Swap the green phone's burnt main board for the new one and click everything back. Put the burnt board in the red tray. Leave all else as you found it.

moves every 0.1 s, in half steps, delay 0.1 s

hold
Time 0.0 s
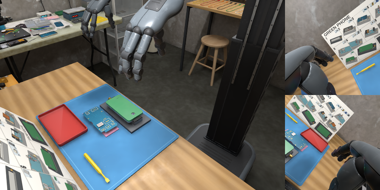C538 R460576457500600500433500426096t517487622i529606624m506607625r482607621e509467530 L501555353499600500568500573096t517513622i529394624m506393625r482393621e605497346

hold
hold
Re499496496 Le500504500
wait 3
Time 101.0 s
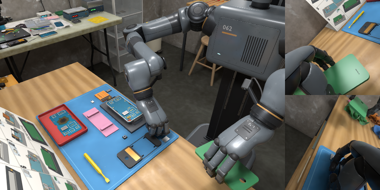C538 R512635374499600503553503415000t517536608i525555610m506544565r487542558e491592481 L549611327500600501589500546068t517494624i528410625m506410624r484410621e660569336

R475452529 Li502507500m499504500r498502500
R458464547 Li502507500m499504500r498502501
R445482560498500499500 Li502507501m499505500r498502501
R444498562 Li502507501m499505500r498502500
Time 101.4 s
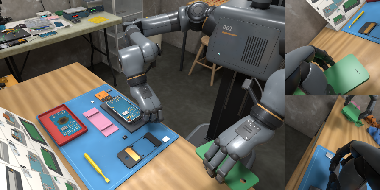C538 R505626381498600502553503415000t517536608i525555610m506545563r486543557e490588487 L549611327500600501589500546068t517494624i528410625m506410625r484410621e660569336

R451504554 Li502507501m499505500r498501500
R464508541 Li502507500m499504500r498501500
R477512526 Li502507500m499504500r498501500
R488510512 Li502507500m499505500r498501500
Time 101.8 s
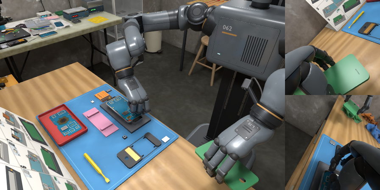C538 R495628393499600502553502415000t517536608i525555610m506545563r486543557e492584499 L549611328500600501589500546068t517494624i527410625m506410625r484410621e660569336

Li502507500m499505499r498501500
Li502507500m499505499r498502500
Li502507500m499504499r498502500
Li502507500m499504500r498502500
R500502500 Li502507500m499504500r498502500
R501506498e499498497 Li502507500m499504500r498502500
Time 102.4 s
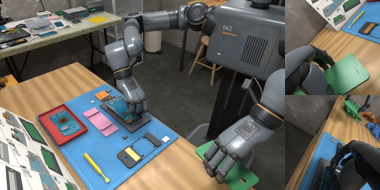C538 R495629393499600502553502415000t517536608i525555610m506545563r486543557e492585499 L549611327500600501589500546068t517494624i528410624m506410624r484410621e660569336

R501510498e499498497 Li501507501m499505500r498502500
R501508498 Li501507501m499505500r498502500
R502508501 Li501507501m499505500r498502500
R501506503 Li501507500m499504500r498502500
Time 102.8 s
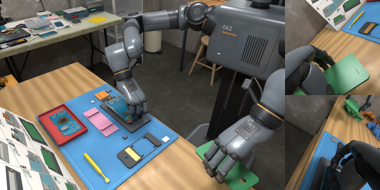C538 R495630393499600502553502415000t517536608i525555610m506545563r486543557e492584499 L549611327500600500589500546068t517494624i528410625m506410625r484410621e660569336

Li502507500m499504500r498502500
R499506502 Li502507500m499505500r498502500
R499506502 Li501507501m499505500r498502500
Li501507501m499504500r498502500
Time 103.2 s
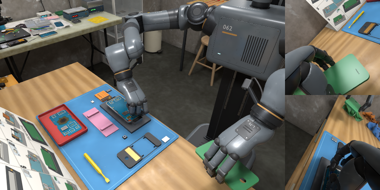C538 R495630393499600502553502415000t517536608i525555610m506545563r486543557e492584499 L549611328500600501589500546068t517494624i527410625m506410625r484410621e660569336

Rt502509496 Li501507501m499504500r498502500
Rt501504498i500495497 Li502507500m499505500r498502500
R499504502t500499500i500500501 Li502507500m499505500r498502500
R499502502i500501500 Li502507500m499505500r498502500
